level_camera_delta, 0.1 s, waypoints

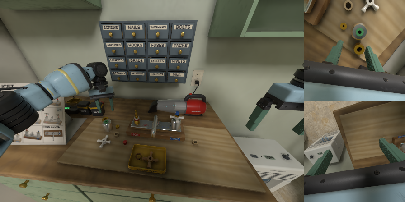R 340 211 196, 0 100 -1, -99 0 12, 110. L -248 336 441, 6 98 -21, -96 0 -28, 51. Base. Head 7 32. Camera 455, 0 54 84, 100 0 0

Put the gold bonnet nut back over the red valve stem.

R500499500501501499500 L470530510512524503500 B500500500 E503497
